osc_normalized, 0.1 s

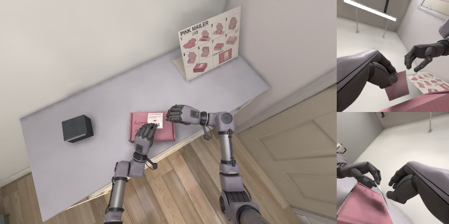R 435 -20 941, 14 80 -59, 10 58 81, 14, tips 15 32 124, 22 61 125, 5 61 126, -12 62 121, -31 63 110. L 406 57 919, 88 -44 -17, -21 -4 -98, 0, tips 15 -42 123, 21 -53 125, 5 -53 125, -11 -49 121, -29 -50 110. Base. Camera 216 -2 1604, 36 -1 -93, -3 -100 0

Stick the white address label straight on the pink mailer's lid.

[0.066, 0.009, -0.044, 0.000, 0.000, -0.007, 0.70, 0.000, 0.000, 0.000, 0.000, 0.000, 0.000, 0.000, 0.000, 0.000, 0.000, 0.000, 0.000, 0.000, 0.000, 0.000, -0.019, 0.000, -0.060, -0.003, 0.063, 0.007, 0.99, 0.000, 0.000, 0.000, 0.000, 0.000, 0.000, 0.000, 0.000, 0.000, 0.000, 0.000, 0.000, 0.000, 0.000, 0.000, 0.000, 0.000, 0.000]
